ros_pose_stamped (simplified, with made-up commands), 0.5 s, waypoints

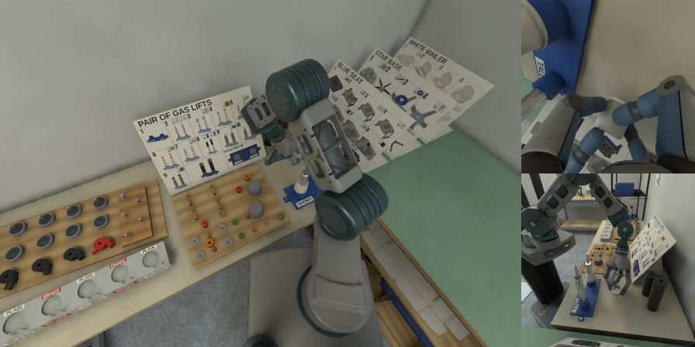R 567 30 60, 9 -51 -86, 99 17 0, 38, tips 0 -15 158, 20 0 125, 0 43 164, -21 0 125. Base. Head 1 57. Camera 10 164 788, 55 1 -84, 2 -100 0
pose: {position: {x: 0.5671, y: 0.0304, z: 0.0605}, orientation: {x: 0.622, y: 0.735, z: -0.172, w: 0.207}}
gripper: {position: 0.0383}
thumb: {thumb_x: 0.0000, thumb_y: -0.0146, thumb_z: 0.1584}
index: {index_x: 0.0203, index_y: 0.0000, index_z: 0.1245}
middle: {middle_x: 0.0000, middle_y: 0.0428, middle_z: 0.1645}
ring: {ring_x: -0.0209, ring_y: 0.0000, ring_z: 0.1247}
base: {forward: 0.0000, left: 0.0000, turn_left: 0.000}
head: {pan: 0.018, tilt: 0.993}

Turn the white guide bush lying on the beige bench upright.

pose: {position: {x: 0.5654, y: 0.0305, z: 0.0554}, orientation: {x: 0.601, y: 0.718, z: -0.227, w: 0.269}}
gripper: {position: 0.0236}
thumb: {thumb_x: 0.0000, thumb_y: -0.0081, thumb_z: 0.1555}
index: {index_x: 0.0203, index_y: 0.0000, index_z: 0.1244}
middle: {middle_x: 0.0000, middle_y: 0.0328, middle_z: 0.1627}
ring: {ring_x: -0.0203, ring_y: 0.0000, ring_z: 0.1254}
head: {pan: 0.016, tilt: 0.993}
